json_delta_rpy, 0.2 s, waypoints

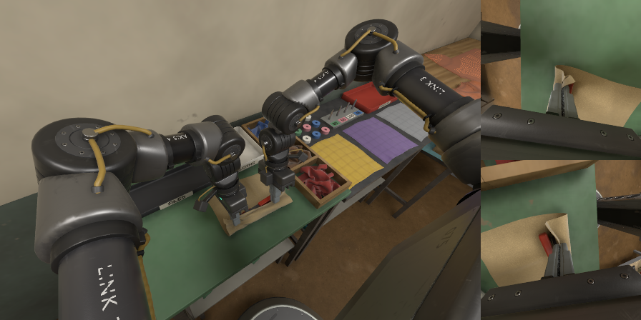R 411 -154 41, -27 8 -96, -96 8 28, 2. L 426 -11 35, -29 -3 -96, 95 -10 -28, 2. Base. Camera 198 175 615, 52 -43 -74, -60 -80 5

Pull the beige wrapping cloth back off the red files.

{"right": {"position": {"x": 5.4, "y": -0.6, "z": -0.6}, "rotation": {"roll": 0.6, "pitch": 6.5, "yaw": 0.0}, "grip": 0.00}, "left": {"position": {"x": 5.4, "y": 0.4, "z": -0.6}, "rotation": {"roll": 0.6, "pitch": 6.0, "yaw": 0.0}, "grip": 0.00}, "base": {"forward": 0.1, "left": 0.0, "turn_left": 0.0}}
